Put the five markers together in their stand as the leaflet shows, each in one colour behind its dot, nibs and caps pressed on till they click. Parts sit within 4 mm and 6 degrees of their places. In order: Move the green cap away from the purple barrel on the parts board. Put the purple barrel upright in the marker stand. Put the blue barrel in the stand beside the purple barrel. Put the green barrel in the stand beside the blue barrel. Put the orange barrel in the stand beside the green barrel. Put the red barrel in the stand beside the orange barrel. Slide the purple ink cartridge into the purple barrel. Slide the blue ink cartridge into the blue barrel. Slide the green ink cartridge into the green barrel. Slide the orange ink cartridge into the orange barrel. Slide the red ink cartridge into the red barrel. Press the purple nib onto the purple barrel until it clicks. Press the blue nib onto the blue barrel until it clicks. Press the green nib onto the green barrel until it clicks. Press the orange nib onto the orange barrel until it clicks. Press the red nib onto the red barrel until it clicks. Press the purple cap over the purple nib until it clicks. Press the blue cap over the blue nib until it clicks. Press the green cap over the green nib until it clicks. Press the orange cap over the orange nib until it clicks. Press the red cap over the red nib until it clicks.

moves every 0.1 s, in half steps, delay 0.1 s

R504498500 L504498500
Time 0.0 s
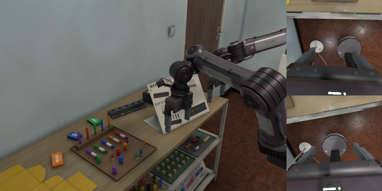C526 R592641528500600500571500571110e674557516 L534632454500600500571500570110e578566392

B501500502
B504499509
R502500499 B508499518
B512498527
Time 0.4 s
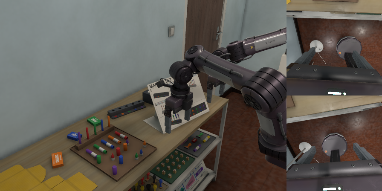C526 R589641527500600500569500573110e671557518 L533632451500600500569500572110e578566391

L498500501 B516498535
B520498543
B524497550
B526497556
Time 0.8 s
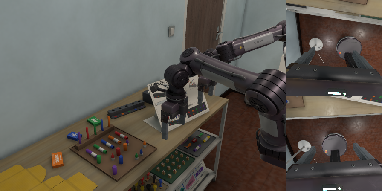C526 R575641524500600500561500579110e661557523 L528632443500600500561500579110e579566388

L504498501 B529497563
B531497568
B533497572
B535497576
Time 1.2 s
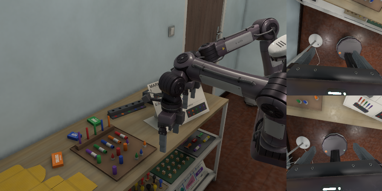C526 R550641513500600500541500591110e631557531 L522632423500600500541500591110e585566381

B536497578
B537497580
B537497580
B537497580
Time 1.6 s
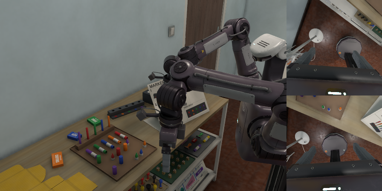C526 R525641495500600500518500598110e600557532 L520632401500600500518500598110e591566375

B536497578
B535496576
B533496573
B531497569
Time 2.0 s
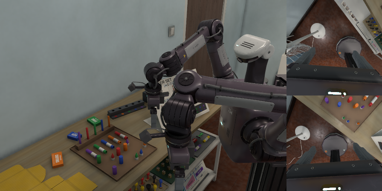C526 R507641472500600500494500600110e571557527 L524632380500600500494500600110e599566372

B529498563
B527497558
B523497552
B520498544
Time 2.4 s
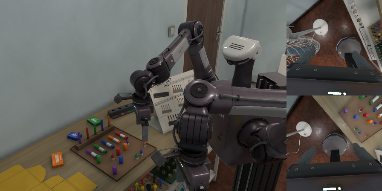C526 R498641454500600500478500598110e554557520 L529632366500600500478500598110e604566370

B517498536
B513498528
B508499519
B504499510
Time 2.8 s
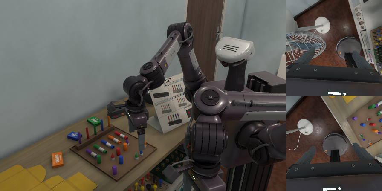C526 R493641442500600500467500595110e540557511 L534632357500600500468500595110e609566370

hold
R502498504
hold
hold
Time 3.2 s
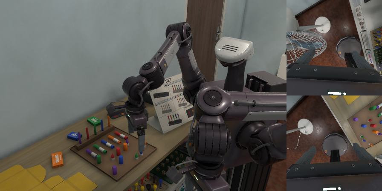C526 R493641442500600500467500594110e539557511 L535632357500600500467500594110e609566370

hold
hold
hold
hold
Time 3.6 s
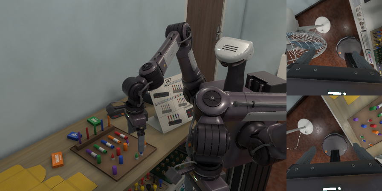C526 R493641441500600500467500594110e539557511 L534632357500600500467500594110e609566370

hold
R500492503e497494495 L500492503e494492501
R500484503e497486495 L500482503e494484501
R503476503e498476496 L503474503e496476499
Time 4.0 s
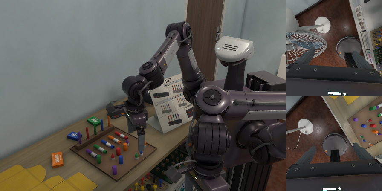C526 R493639441500600500467500594110e539555511 L534630357500600500467500594110e609564370

R503468503e498470496 L503468503e496468499
R502460504e497464495 L502460504e494462501
R500454503e498462496 L502454504e493458502
R500450503e501460496 L500450503e493456505
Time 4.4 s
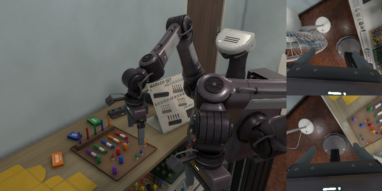C526 R493632441500600500467500594110e539550511 L535623357500600500467500594110e609558370

R500452503e501460496 L500452503e492456504
R502458504e498460496 L502456501e494458501
R503458503e498460496 L502456501e494458501
R502460501e495460496 L502458504e496460499
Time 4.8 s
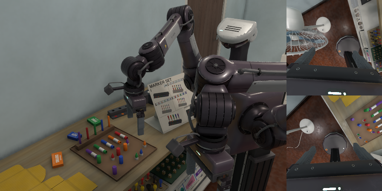C526 R493622442500600500467500594110e540540511 L534613357500600500467500594110e609549371

R500458503e495462496 L502460504e496460499
R502458504e498462496 L500458503e494460501
R502460504e498462496 L500458503e494460501
R502462504e497462495 L503460503e494460498
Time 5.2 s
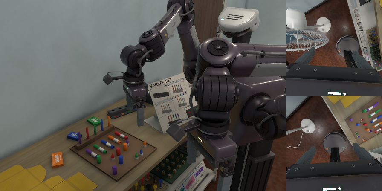C526 R493613441500600500467500594110e540531511 L534604357500600500467500594110e609540371

R502458504e497460495 L503458503e496460499
R503458503e497460495 L502458504e496460499
R502456501e498460496 L502456504e494458501
R502460504e497462495 L502458504e494460501
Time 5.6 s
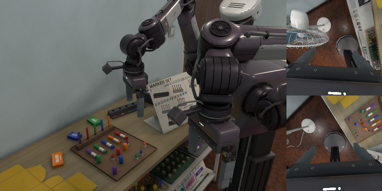C526 R493604441500600500467500594110e540522511 L534595357500600500467500594110e609531371

R502462504e495462496 L502460504e494460498
R502460504e497460495 L502460504e494460498
R500456503e498460496 L502456501e494458501
R502458504e497462495 L502458501e494460501
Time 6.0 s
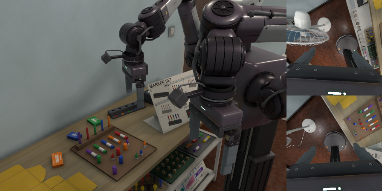C526 R493594441500600500467500594110e540511511 L534585357500600500467500594110e609519371

R503460503e497462495 L502460504e494460501
R503460503e497462495 L502460504e494460501
R502460504e497462495 L502458504e496460499
R502458504e497462495 L502458504e493460499
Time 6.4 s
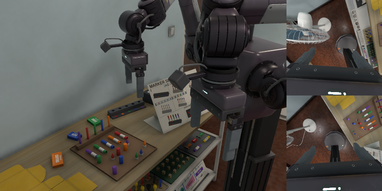C526 R493586441500600500467500594110e540504511 L534577357500600500467500594110e609513371

R500460503e497462495 L502460504e494460498
R500460503e497462495 L502460504e494460498
R502460504e497462495 L503458503e496460499
R502458504e498462496 L503458503e494460501
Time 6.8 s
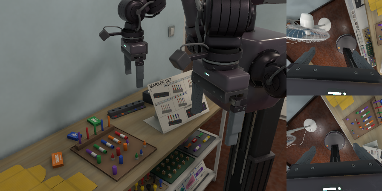C526 R493576441500600500467500594110e540493511 L534567357500600500467500594110e609502371

R502460504e497462495 L502460504e493460499
R502468504e494462495 L502466504e494462495
R502478504e491468495 L502476504e496470492
R503484503e494482495 L502484504e495482496
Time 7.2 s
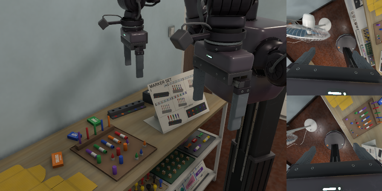C526 R493569441500600500467500594110e539485511 L534560357500600500467500594110e609494370

R503492503e497494495
hold
hold
E499500
E487503
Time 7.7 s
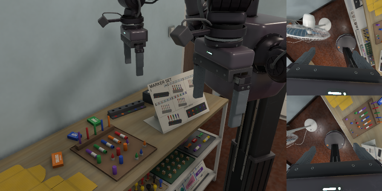C526 R493569441500600500467500594110e539484511 L534559357500600500467500594110e609493370

E464508
E433516
E402523
E376529
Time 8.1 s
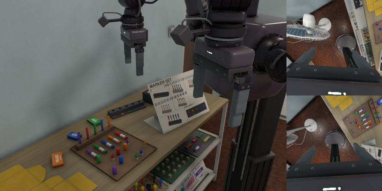C526 R493569441500600500467500594110e539484511 L534559357500600500467500594110e609493370

E357533
E347535
E347535
E357533
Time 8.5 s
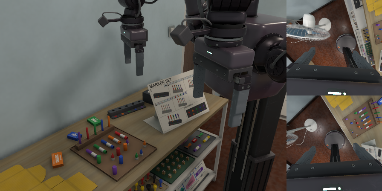C526 R493569441500600500467500594110e539484511 L534559357500600500467500594110e609493370

E375529
E402523
E435515
hold
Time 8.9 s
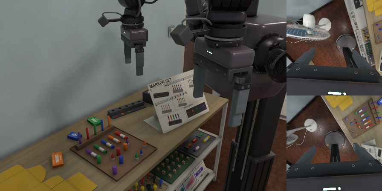C526 R493569441500600500467500594110e539484511 L534559357500600500467500594110e609493370

hold
hold
hold
hold
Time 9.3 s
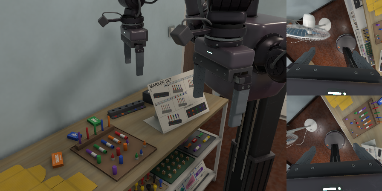C526 R493569441500600500467500594110e539484511 L534559357500600500467500594110e609493370

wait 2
R499508511501518499460
R495520521503538497460
R491538532504558496460
R488552538506574495500e443526514
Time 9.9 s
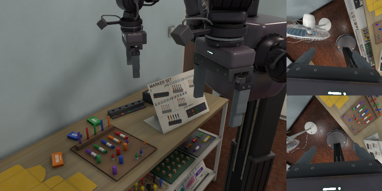C526 R492572444502600502486499599110e537485511 L535559357500600500467500594110e609493370

R486560542507582493500e422540521
R485562543507586493460e415548525
R485564540507586493460e416558529
R487564539507586493462e425560530 L503498503
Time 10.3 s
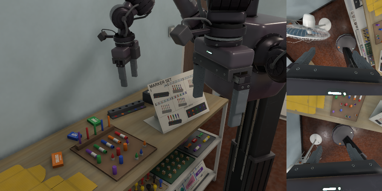C526 R488585452509600504548492587070e522493517 L534559357500600500467500594110e609493370

R485564537507586493500
R484566536509588495500
R484568536509588495500
R483566534506586495500
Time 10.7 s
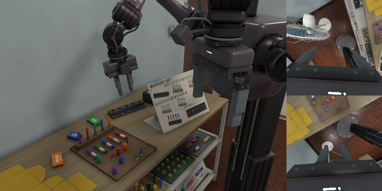C526 R484602461517599501594484530033e505508526 L534559357500600500467500594110e610493370

R480566531506586495500
R478568533507588493500
R477568531507588493500
R477566528506586495500e477570537
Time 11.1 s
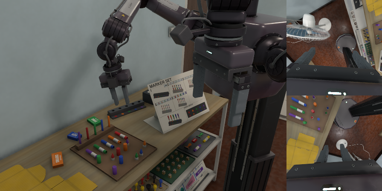C526 R479618467520598494591479464033e499522535 L534559357500600500467500594110e610493370

R477566528507586496500e481570536
R476568530509588495500
R473568527507588493500
R472570525507586493500
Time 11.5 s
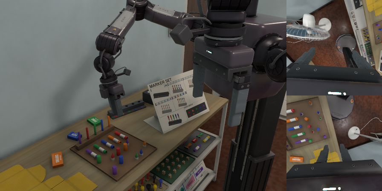C526 R473633473518597487548479415033e496536543 L534559357500600500467500594110e610493370

R470570524506586495500
R470570524506588495500
R469570525507588496500e498548510
R467572527509586495500e496542501
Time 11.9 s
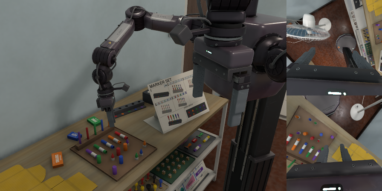C526 R465649478512598482483484403033e495548547 L534559357500600500467500594110e609493370

R468572524507586493500
R466572522507588493500
R463572522507588496500
R465574524507586496500
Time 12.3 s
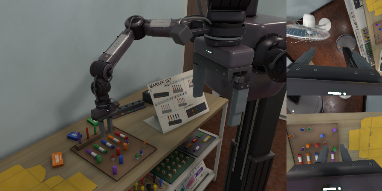C526 R458664483506598482431491428033e495556547 L534559357500600500467500594110e609493370

R466576522506586495500
R465576521507586493500e496554463
R464576519507584493500e496554453
R467574517507576496500
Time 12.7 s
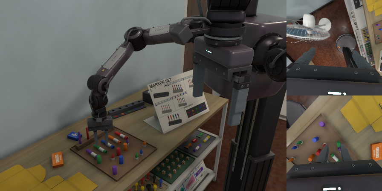C526 R449683488500599486400499493033e494571540 L534559357500600500467500594110e610493370

R478564514506556497500
R487546509503536500500
R496524504500518500500
R501506501500506500500
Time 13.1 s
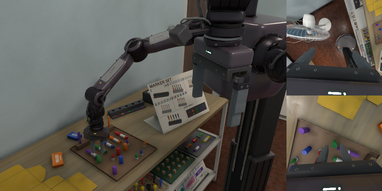C526 R445694490498599489403500524033e495580534 L534559357500600500467500594110e610493370

hold
hold
hold
hold
R504496502
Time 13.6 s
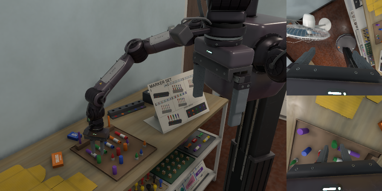C526 R445694490497599490403500525033e495580533 L534559357500600500467500594110e609493370

hold
hold
hold
hold
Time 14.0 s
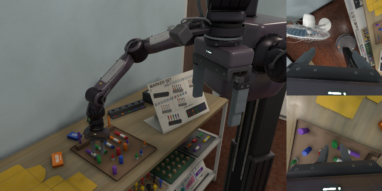C526 R445694490497599490403500524033e495579534 L534559357500600500467500594110e610493370

R501512504
R502528509
R504536507
R501534501
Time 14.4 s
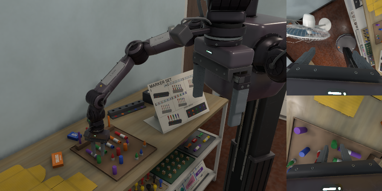C526 R445698491498599490403500525033e496581533 L534559357500600500467500594110e610493370

R503526500
R503514500
R504506502
hold
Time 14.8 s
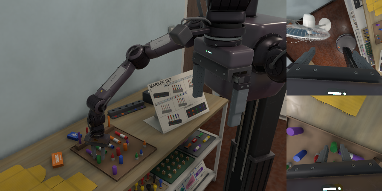C526 R445704491498599490403500524033e497586528 L534559357500600500467500594110e610493370

hold
R501496501500500500467
hold
R503498500
hold
